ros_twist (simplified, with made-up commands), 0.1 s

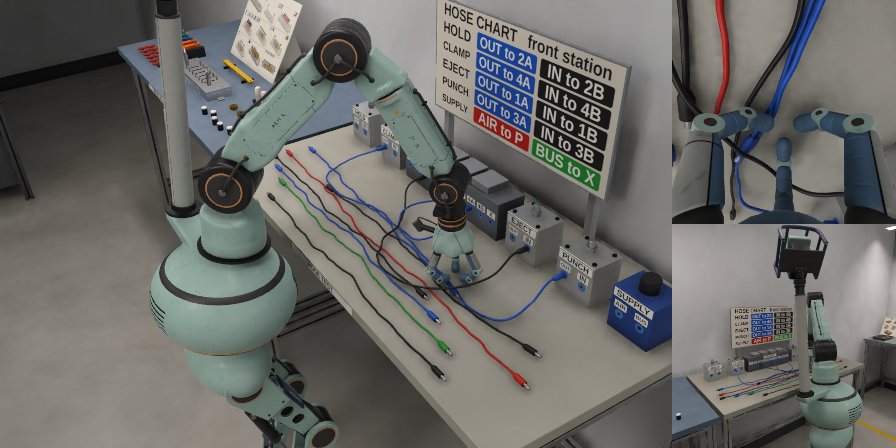R 368 -283 5, 8 -1 -100, 99 -14 8, 24, tips 0 -21 133, 17 10 133, -17 10 133. Base. Camera -403 -1275 1004, 36 75 -56, 88 -48 -7

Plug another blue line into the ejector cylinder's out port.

twist: {linear: {x: 0.020, y: 0.000, z: -0.006}, angular: {x: 0.00, y: 0.00, z: 0.00}}
gripper: {position: 0.024}
thumb: {thumb_x: 0.000, thumb_y: 0.000, thumb_z: 0.000}
index: {index_x: 0.000, index_y: 0.000, index_z: 0.000}
middle: {middle_x: 0.000, middle_y: 0.000, middle_z: 0.000}
cmd_vel: {linear: {x: 0.000, y: 0.000}, angular: {z: 0.00}}
